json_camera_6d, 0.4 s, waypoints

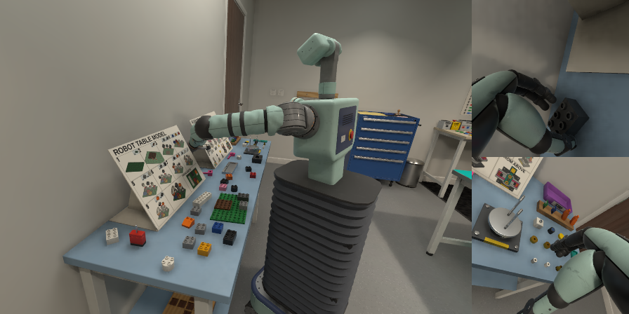R 296 -190 1481, -5 94 34, -75 -26 61, 81, tips 13 -10 103, 18 89 104, 3 90 105. L -285 44 1194, -22 97 14, 73 26 -64, 47, tips 13 -9 105, 18 -69 105, 3 -69 105. Base. Camera 483, 5 -94 -33
{"right": {"position": [0.296, -0.190, 1.481], "rotation": [-0.658, 0.225, -0.718, -0.751, -0.255, 0.609], "gripper": 0.081, "thumb": [0.013, -0.010, 0.103], "index": [0.018, 0.089, 0.104], "middle": [0.003, 0.090, 0.105]}, "left": {"position": [-0.285, 0.044, 1.194], "rotation": [0.651, 0.034, 0.758, 0.727, 0.258, -0.636], "gripper": 0.047, "thumb": [0.013, -0.009, 0.105], "index": [0.018, -0.069, 0.105], "middle": [0.003, -0.069, 0.105]}, "base": [0.000, 0.000, 0.000]}

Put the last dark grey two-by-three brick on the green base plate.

{"right": {"position": [0.296, -0.190, 1.481], "rotation": [-0.658, 0.225, -0.718, -0.751, -0.257, 0.608], "gripper": 0.081, "thumb": [0.013, -0.010, 0.103], "index": [0.018, 0.089, 0.104], "middle": [0.003, 0.089, 0.105]}, "left": {"position": [-0.287, 0.052, 1.197], "rotation": [0.650, 0.035, 0.759, 0.728, 0.259, -0.635], "gripper": 0.047, "thumb": [0.012, -0.010, 0.105], "index": [0.018, -0.068, 0.105], "middle": [0.003, -0.069, 0.105]}, "base": [0.000, 0.000, 0.000]}
